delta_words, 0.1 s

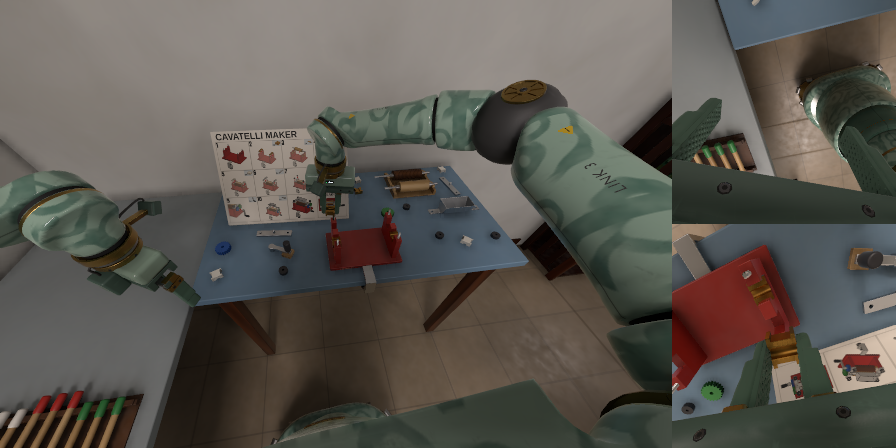R -15 416 430, -2 100 1, -100 -2 6, 24. L -317 393 189, 1 100 1, 95 -1 -32, 110. Base. Camera 586, 0 74 67, 100 0 0

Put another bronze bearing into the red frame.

R right 10 down 37 away 3 ccw 10 tipright 1 close 23 L away 1 B500500500
